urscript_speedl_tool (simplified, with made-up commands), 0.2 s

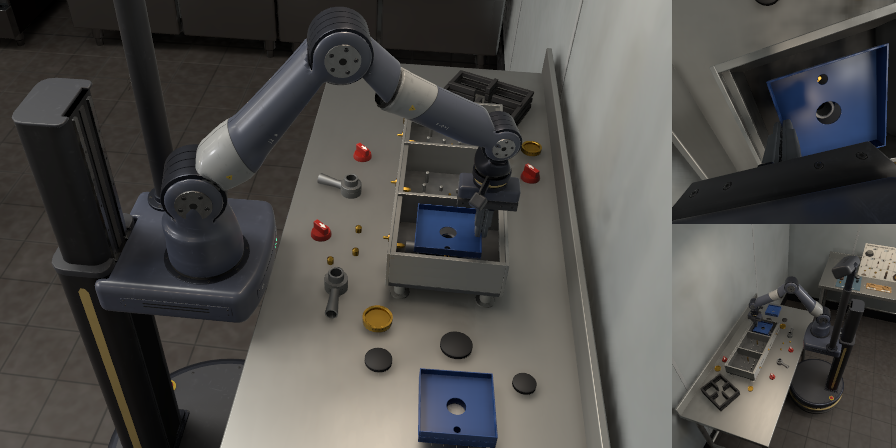R 280 974 1053, -1 100 0, -99 -1 14, 1. Base. Camera 1095, 0 67 74, 100 0 0

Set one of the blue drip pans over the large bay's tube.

speedl(in_tool([0.007, 0.003, 0.002, 0.00, 0.00, 0.00]), a=5)
rq_move(255)
set_base([0.000, 0.000, 0.00])
